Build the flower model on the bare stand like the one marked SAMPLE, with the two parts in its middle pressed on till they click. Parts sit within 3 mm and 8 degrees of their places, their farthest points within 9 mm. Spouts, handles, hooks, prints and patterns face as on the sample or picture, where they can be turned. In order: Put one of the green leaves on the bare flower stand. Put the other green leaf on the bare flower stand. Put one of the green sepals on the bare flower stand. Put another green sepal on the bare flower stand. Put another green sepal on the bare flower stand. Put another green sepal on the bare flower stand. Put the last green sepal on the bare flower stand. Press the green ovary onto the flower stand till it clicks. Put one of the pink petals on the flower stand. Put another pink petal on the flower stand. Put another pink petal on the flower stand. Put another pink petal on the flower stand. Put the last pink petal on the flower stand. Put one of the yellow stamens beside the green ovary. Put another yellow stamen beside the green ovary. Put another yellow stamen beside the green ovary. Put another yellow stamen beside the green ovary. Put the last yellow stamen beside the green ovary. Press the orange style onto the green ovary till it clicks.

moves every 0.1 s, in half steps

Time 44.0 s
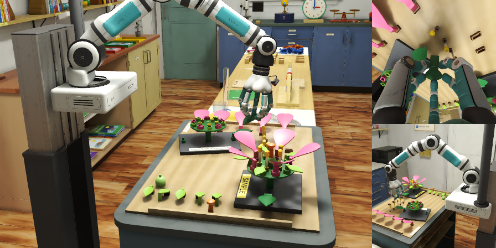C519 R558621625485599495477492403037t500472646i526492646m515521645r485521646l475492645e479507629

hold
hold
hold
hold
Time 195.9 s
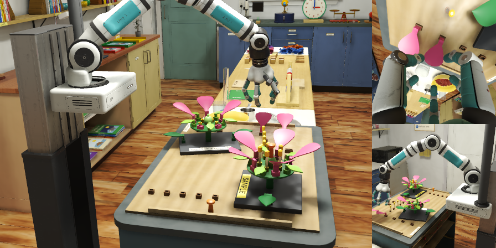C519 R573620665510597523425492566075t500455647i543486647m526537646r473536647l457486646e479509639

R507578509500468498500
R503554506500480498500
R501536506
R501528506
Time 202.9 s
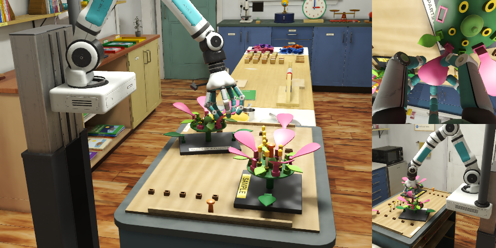C519 R533615614520595476593489535064t500460646i534489645m523532646r476532646l461487647e448483629

R504448516t500495500i507498501m503504500r497504500l495499500
R521438526502496498500i508498501m503504500l496499500
R551448545504486500500t500497500r499503500
R581468562508474501500
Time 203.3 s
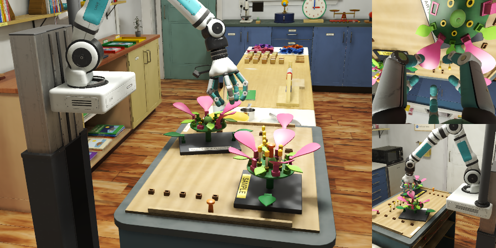C519 R538604621521595478591488539073t500455646i541487646m525536646r473536646l457486647e445482631

R600496570512464501500t500499500m501501500r500501500
R606514569514460500500r500501500
R606522567514458500500
R606522567514456500500
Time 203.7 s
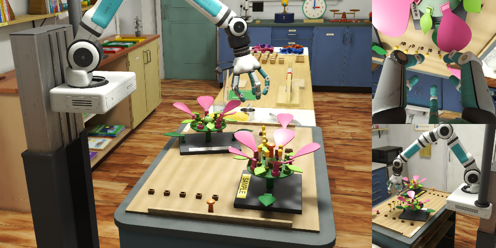C519 R561606637524597493577485562075t500454646i542486646m526537646r473537646l457486647e460490634

R606524567514456500500i501500500
R604524567514456502500
R593526560515460504500
R582526552512464503500
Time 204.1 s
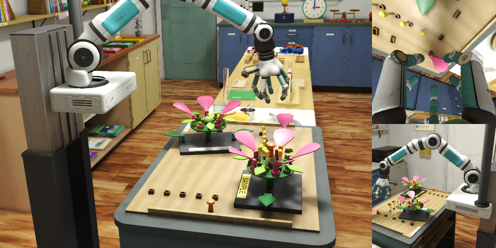C519 R583611652520598510555481581075t500454646i543486646m526537646r473537646l457486647e478507636

R569534543510466503500
R550560535511464505500
R533586527511462507500
R518582514509470505500
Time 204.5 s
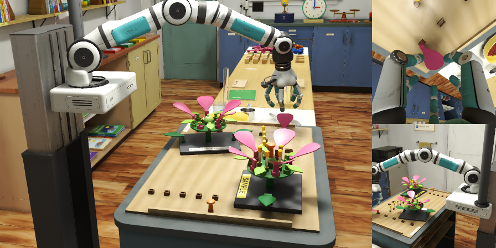C519 R595624661510597522532476592075t500454646i543486646m526537646r473537646l457486647e491531637

R505564508506480501500
R499542506504490500500
R498530504
R498516502
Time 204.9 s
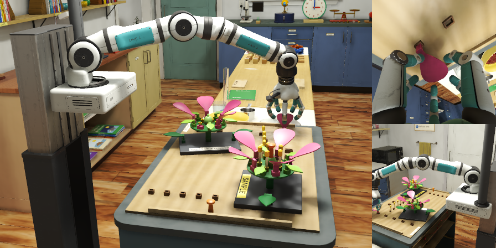C519 R596635663507597525523474594075t500454646i543486646m526537646r473537646l457486647e495542638

hold
hold
hold
hold
R498498500t500501500i499500500m500499500r501499500l502501499
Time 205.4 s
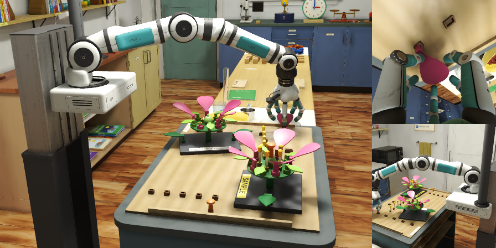C519 R596636663507597525524474594075t500454646i543486646m526537646r473537646l457486647e495542638

R498500500500498500500t500505500i496501500m498496500r503496500l505502499
Rt500508500i492502500m496494500r505493500l505501500
Rt500504500i494502500m495493500r503496500l504501500
Rt500504500m498497500r503496500l504501500
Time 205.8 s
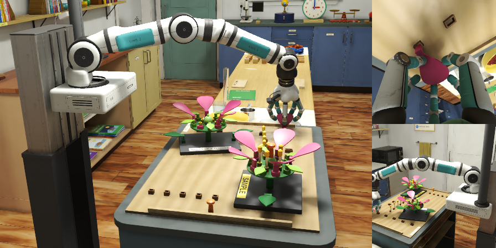C519 R596637663507597525523474594062t500461646i537488646m523531646r477532647l461487646e495543638

Rt500504500i496501500m498497500r502497500l504501500
R498494498m501501500l504501500
R498490498t500501499i498501499m499498499r502498499l502501499
R496486498t500499500i498501499m498498500r502498499l502501499
